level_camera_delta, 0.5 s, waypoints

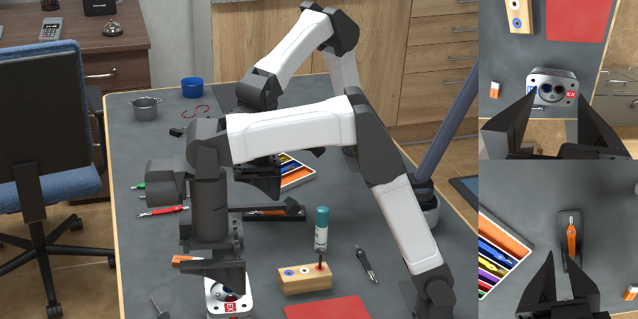R 72 773 1185, -1 100 0, 9 0 -100, 21. L -6 693 822, 2 100 -3, 6 -3 -100, 75. Camera 815, -1 50 87, 100 1 0

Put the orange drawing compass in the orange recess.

R500506474500512500500 L500500500
